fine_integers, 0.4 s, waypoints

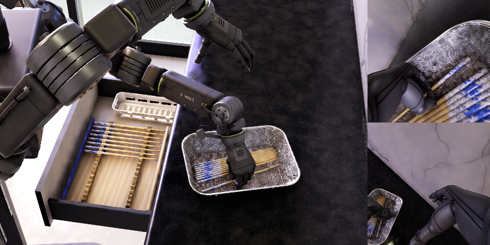R 508 -35 659, -1 0 -100, 98 -17 -1, 81, tips 13 -10 103, 18 89 104, 3 90 105, -11 90 102, -24 88 86. L 577 16 198, 0 1 -100, -36 93 0, 0, tips 15 -31 91, 16 -45 92, 5 -36 62, -8 -34 55, -18 -33 50. Base. Camera 371 -892 1362, 5 70 -71, 100 -6 1
50805,-3504,65928,-24036,-20148,64,8060,1254,-1035,10329,1775,8899,10427,331,8962,10528,-1055,8990,10218,-2367,8784,8576,57659,1623,19848,-5780,30858,80,0,1459,-3110,9107,1563,-4512,9242,548,-3645,6245,-809,-3391,5534,-1808,-3288,4979,0,0,0

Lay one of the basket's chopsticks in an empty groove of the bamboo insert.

50848,-3456,65924,-24042,-20154,76,8060,1252,-1034,10329,1776,8898,10428,330,8961,10528,-1056,8989,10218,-2367,8783,8577,57655,1675,22572,-5776,30850,-32,0,1580,-3552,8843,1702,-4000,8968,551,-3654,5787,-809,-3392,5205,-1708,-3288,4779,5,0,-1
